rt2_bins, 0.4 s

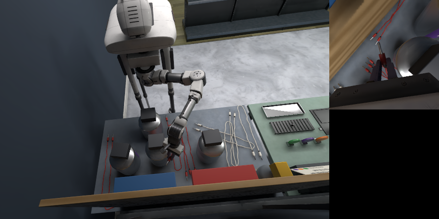R 778 101 977, 33 -21 -92, -58 -81 -2, 15. Base. Camera 1035 129 1910, -54 -3 -84, 8 99 -9

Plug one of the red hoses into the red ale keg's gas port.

0 85 129 161 149 157 130 254 128 128 128
